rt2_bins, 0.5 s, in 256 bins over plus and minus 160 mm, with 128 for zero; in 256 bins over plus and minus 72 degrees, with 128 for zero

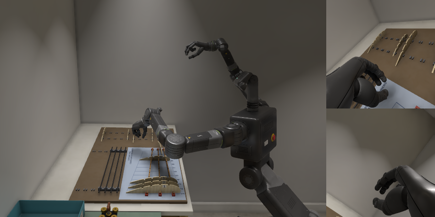R 477 45 597, 46 54 -71, 46 54 71, 14, tips 15 32 125, 23 62 125, 7 61 125, -10 40 66, -22 40 59. L 590 343 116, 10 -21 -97, -99 -14 -7, 14, tips 15 -32 124, 24 -61 126, 6 -61 126, -10 -41 66, -22 -39 60. Base. Camera -537 1525 820, 60 -74 -31, -77 -64 4

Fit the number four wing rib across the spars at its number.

0 128 128 128 128 128 128 216 128 128 128 128 128 128 128 128 128 128 128 128 128 128 128 218 65 115 128 129 163 217 128 128 128 128 128 128 128 128 128 128 128 128 128 128 128 128 128 128
